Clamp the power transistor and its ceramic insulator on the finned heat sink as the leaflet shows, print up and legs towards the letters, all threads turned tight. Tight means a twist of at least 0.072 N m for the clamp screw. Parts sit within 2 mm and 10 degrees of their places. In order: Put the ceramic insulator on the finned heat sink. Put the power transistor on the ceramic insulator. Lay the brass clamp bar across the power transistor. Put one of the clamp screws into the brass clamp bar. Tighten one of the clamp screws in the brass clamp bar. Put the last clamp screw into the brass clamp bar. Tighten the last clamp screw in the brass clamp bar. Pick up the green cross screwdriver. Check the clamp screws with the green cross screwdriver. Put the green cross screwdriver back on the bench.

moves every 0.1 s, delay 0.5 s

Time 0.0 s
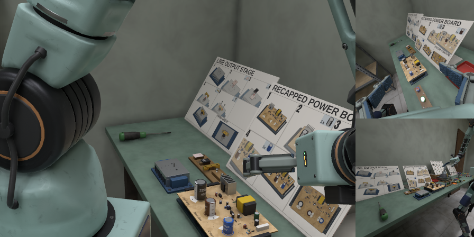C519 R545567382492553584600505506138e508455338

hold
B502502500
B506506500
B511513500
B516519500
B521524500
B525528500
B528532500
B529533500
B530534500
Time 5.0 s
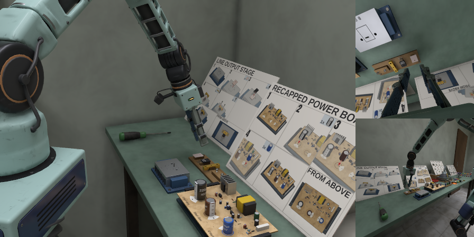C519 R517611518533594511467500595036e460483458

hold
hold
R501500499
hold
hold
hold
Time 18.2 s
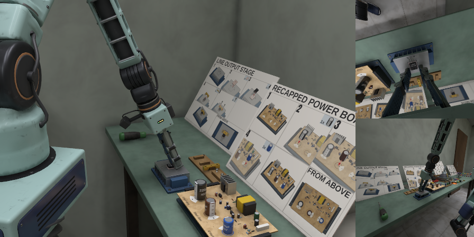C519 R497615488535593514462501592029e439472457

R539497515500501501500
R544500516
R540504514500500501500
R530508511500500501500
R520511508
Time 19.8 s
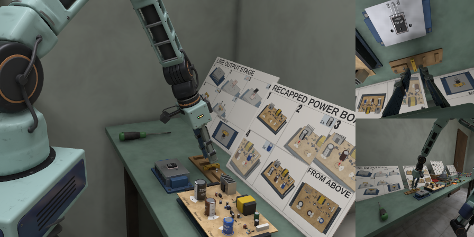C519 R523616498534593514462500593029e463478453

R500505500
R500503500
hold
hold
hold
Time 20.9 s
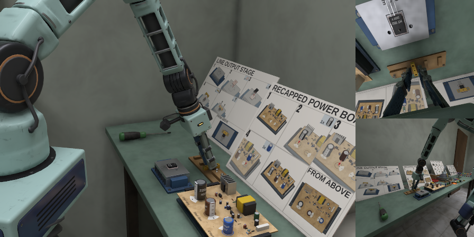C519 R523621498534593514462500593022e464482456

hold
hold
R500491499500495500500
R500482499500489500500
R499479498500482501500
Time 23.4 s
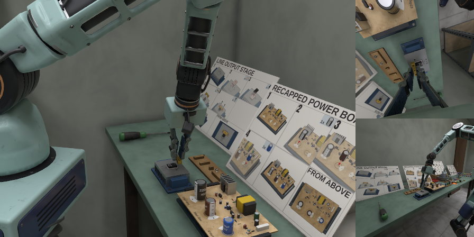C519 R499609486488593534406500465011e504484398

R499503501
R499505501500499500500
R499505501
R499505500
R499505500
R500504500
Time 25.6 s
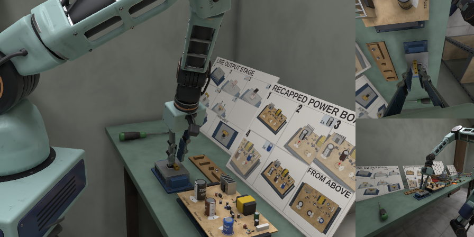C519 R499610486487594531418508443019e507488397

R524517504493450493500
R511516503496450495500
R504511502498461497500
R501505501499482498500
R500502500500496499500
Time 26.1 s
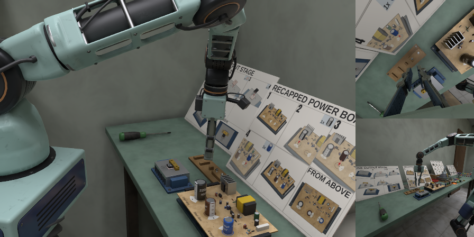C519 R524610490496600507497507400019e512501406

R499500500
hold
R500502500
R499506499
R498509499500500501500
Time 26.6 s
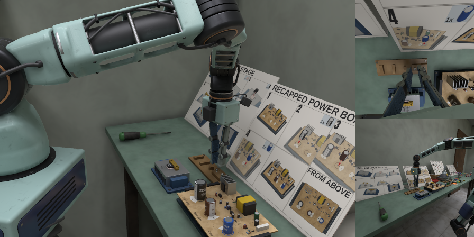C519 R529616491500600500558499418019e513510412

R499509500e502509501
R500508500e502508501
R500505500e501504501
R500503500e500501501
Re500501501
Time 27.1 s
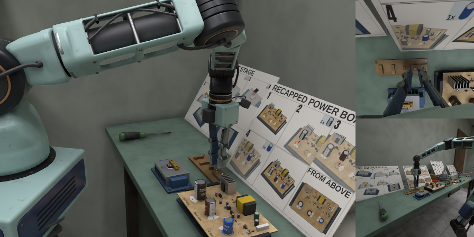C519 R528617491500600500558500418019e513510412

hold
hold
R500500500500500500481
hold
hold
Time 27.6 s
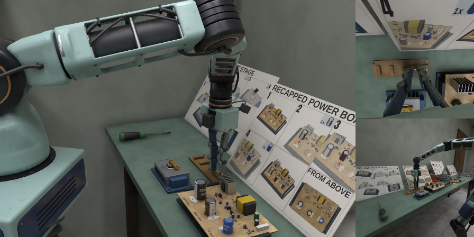C519 R528620491500600500558500418019e514513412

hold
hold
hold
hold
hold
R500490500
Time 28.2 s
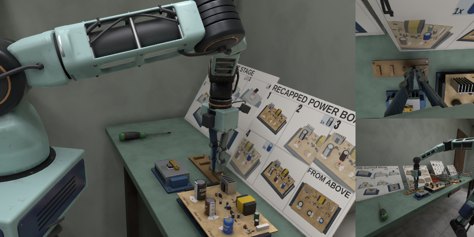C519 R528620491500600500558500418008e514513412

R499478500500498500500
R493468500500491500500
R484467501500483500500e497482493
R470477502499478500500e497487496
R457489503499474501500
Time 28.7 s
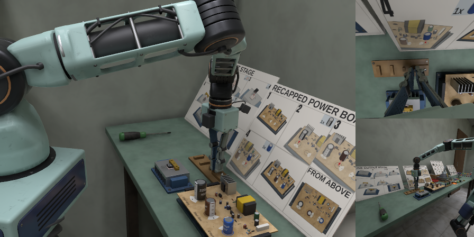C519 R528620491500600500558500418007e514513412

R451498503500473501500
R451500503500474501500
R459502502500479501500e498500507
R468504502500483501500e500504506
R479506501500490501500
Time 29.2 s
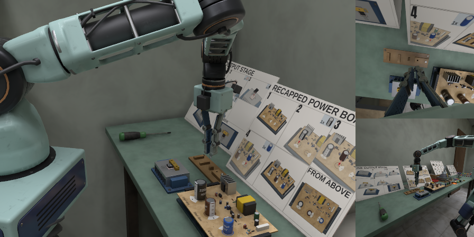C519 R521606491500600500574500433007e512505410

R487507501500496501500
R494505501
hold
R501500500500500500500
hold
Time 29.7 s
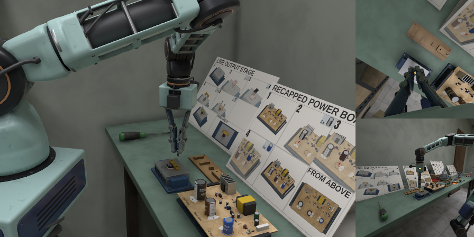C519 R498607492500600500596500471007e511502412

hold
R500502500
R501503499
R501504499
R500505500
R500505500
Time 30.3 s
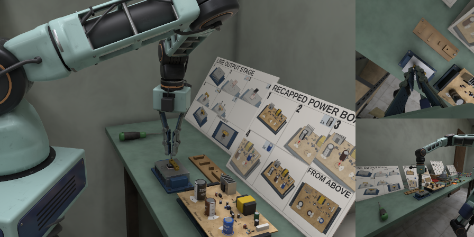C519 R495608492499600500597501475007e511503414

R500505500
R500505500
R500504500
R500503500
R500503500
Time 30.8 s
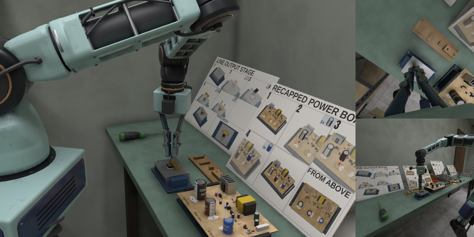C519 R495610492499600500597501475007e511504414

hold
R500502500
hold
hold
R500502500500523500500e499498501
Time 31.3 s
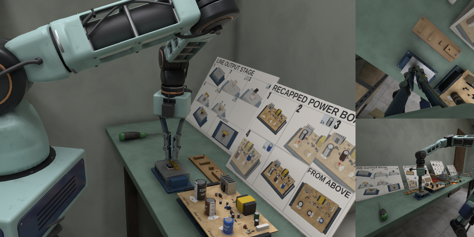C519 R495613492499600499597501474007e511505415

R500502500500546500500
R500502500500554500500e495490505
R500502500499556500500
R501502500499557500500e494490506
R501502500499555500500
R501502500499556500500
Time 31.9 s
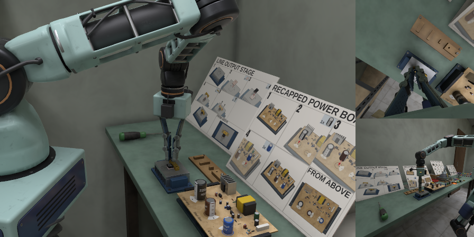C519 R495613492499600500592501461007e511505415

R501502499499555500500e491487508
R501502499499556500500
R501502499499556500500e491489509
R501502499498555500500
R501501499498556500500e489488510
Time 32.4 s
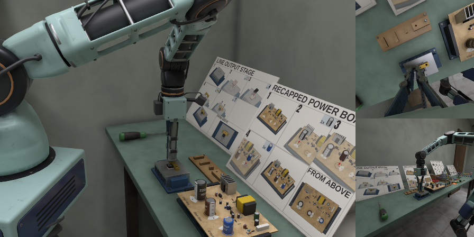C519 R495613492499600500513500401007e507499418

R501501499499556500500
R501501499499556500500
R500501499499556500500e486488512
R500501499499555500500
R500501499499555500500e486490512
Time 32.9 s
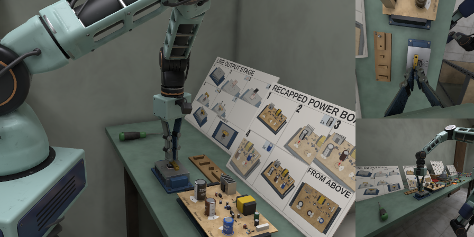C519 R495613493499600500421499439007e502491422

R500501499498555500500
R500501499499555500500
R500501499499554500500e484491512
R500501499499556500500
R500501499499555500500
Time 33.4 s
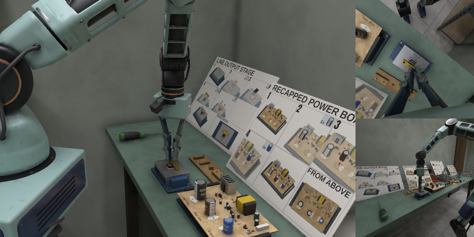C519 R495613493499600501407499538007e495484427

R500501499499554499500e484494513
R500501499499554500500
R500501499499554500500
R500501500499555500500
R500501500498555500500e483497513
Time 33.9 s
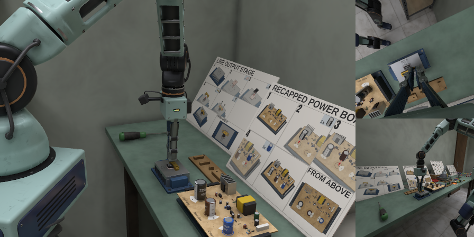C519 R495613492499600500488499599007e486479434

R500501500499554500500
R500501499499554499500
R501501499499552499500e471499520
R501501500499531500500
R501501500499511499500
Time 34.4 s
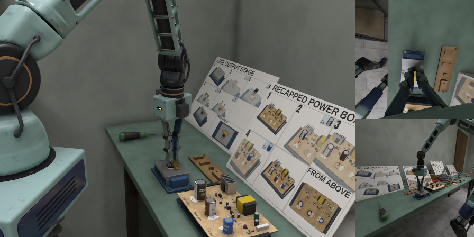C519 R495613492499600501580501560007e477475440

hold
hold
R501501500500499500510
R501501500500499500506
R501501500
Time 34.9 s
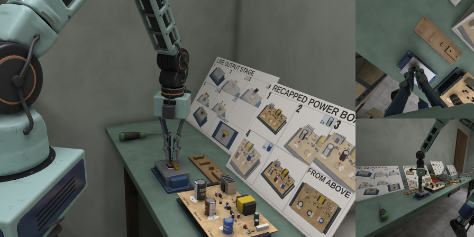C519 R495613492499600500597501476007e467474447

hold
R500500500500495500500e496500503
R500499500500475500500e498499501
R499499501500454500500
R500499500500445500500
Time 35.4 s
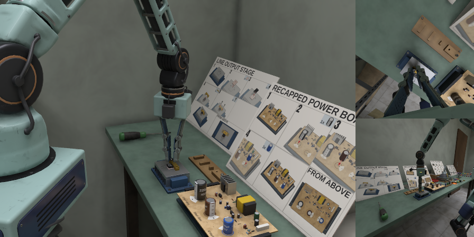C519 R495613492499600500597501474014e466474448

R500499500500444500500
R500500500501443500500e519501487
R500500500501443501500
R500500500500442501500
R500500501500443500500e518505488
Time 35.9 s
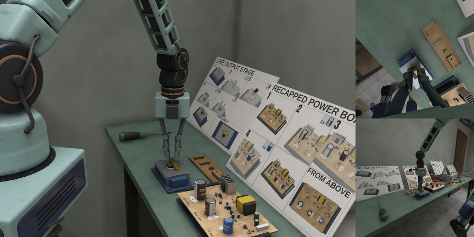C519 R495613492499600499599501511014e467474447

R500500501500443500500
R500500500500444500500
R500500500500444500500e519507486
R499500499500443501500
R500501500500443501500
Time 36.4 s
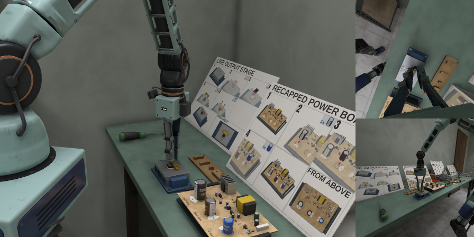C519 R495613492499600499536501593014e476475441

R500500501500442500500
R500500500500442500500
R500500500500444501500e518512486
R499501499500443501500
R500500500500444500500
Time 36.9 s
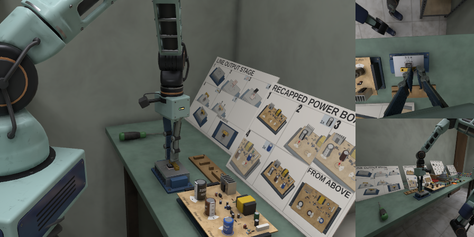C519 R495613492500600499434500575014e486478434

R500500500500443500500e515513489
R500500500500443500500
R501501500500444500500
R499501500500443500500e513515490
R499500500500442501500
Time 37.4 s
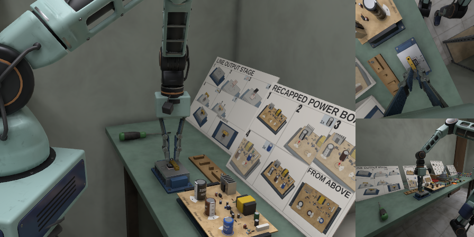C519 R495613492500600499403499475014e495484428

R500500500500442501500
R500500501501443500500e510513492
R500500500500442500500
R500500499500442500500e509514493
R500501500500446500500
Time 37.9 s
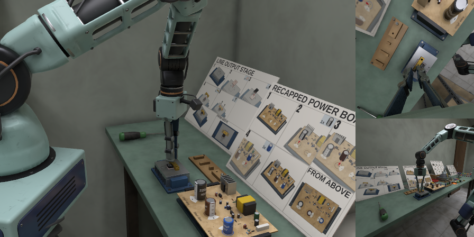C519 R495613492500600499476499403014e502491422

R500501500500458500500e507514494
R500500501500473500500
R500500500500487500500e504508496
hold
hold
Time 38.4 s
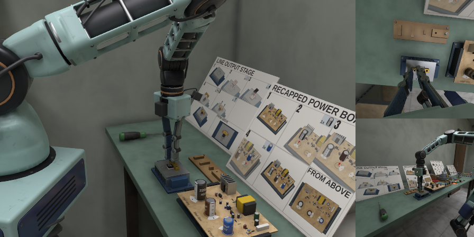C519 R495613492500600499576499435014e508499418

hold
R499501500500500500486
hold
R500500500
hold
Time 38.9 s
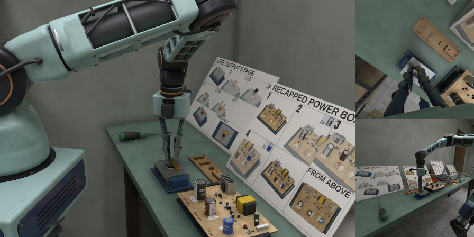C519 R495613492500600499597499475014e510504416

hold
hold
R500500500500504500500
R500500500500524500500
R500500500500544500500
R500500500500553500500e495489504
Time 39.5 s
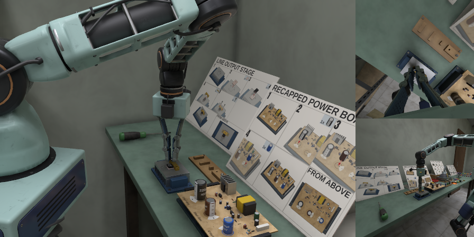C519 R495613492500600499597499475008e510504416

R500500500500555500500
R500500500500554499500e493488506
R500500500500554499500
R500500500500556500500
R500500500500555500500e491488507
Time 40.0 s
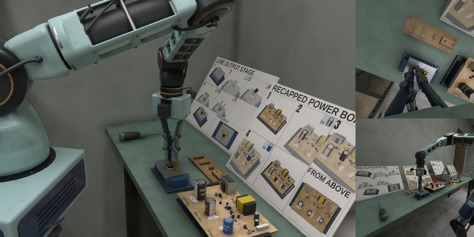C519 R495613492500600499582499443007e509501417

R500500500500556500500
R500500500500555500500
R500500500500554500500e489488509
R500500499499555499500
R500500499499554500500e487488510
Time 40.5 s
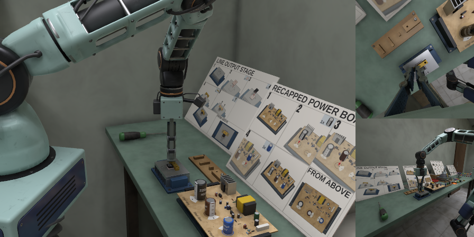C519 R495613492500600500493500400007e505494420

R500500499500555500500
R499500499500555500500e486489511
R499500499499555500500
R499500499499555500500e485490512
R499500499500555500500
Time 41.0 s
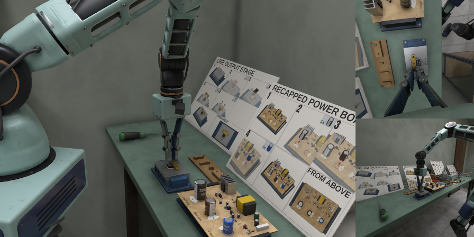C519 R495613493500600500410500457007e499487425

R499500499500554500500
R499500499499555500500e484492512
R499500500499555500500
R498500500500554500500
R498500500500555499500e482494512
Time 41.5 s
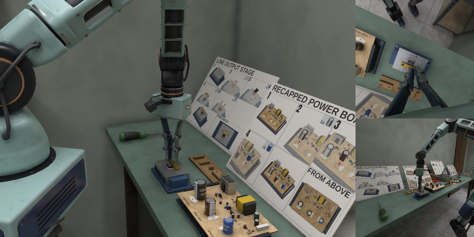C519 R495613493500600500418500557007e491481431

R498500500500555499500
R499500500500554500500
R499500500500555500500
R499500500500555500500e483497512
R499500501500554500500
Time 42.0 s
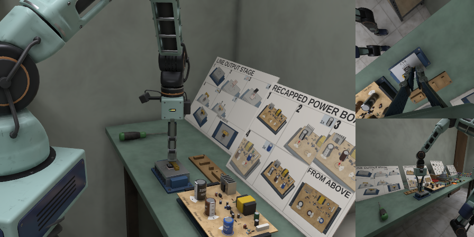C519 R495613492500600500508500600007e482477437

R499500500500555500500
R499500500500550499500e475499516
R499500501500531499500
R500500501500512499500
R500500501500501500500
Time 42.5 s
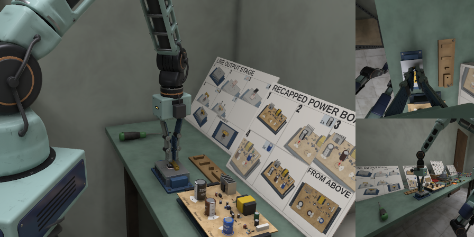C519 R495613492500600500590500543007e472474443

hold
hold
R500500501500500500510
R500500501500500500506
hold
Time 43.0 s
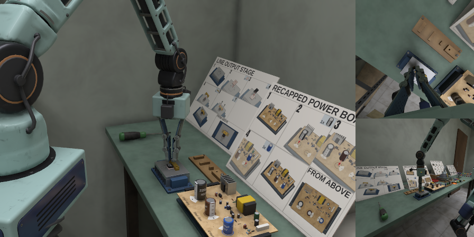C519 R494613492500600500597500474007e464474449

hold
R500500499500496500500
R500499499500475500500
R500498500499454500500
R500499500499444500500
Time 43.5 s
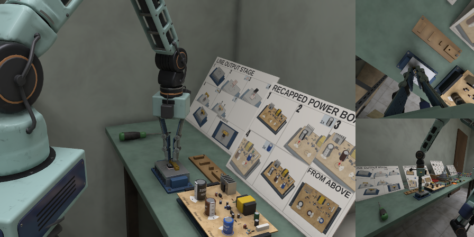C519 R494613493500600500597500474014e464474449

R500500500500443501500
R500500499500443501500
R500500500500443500500e520503487
R500500500500442500500
R501500500500442501500
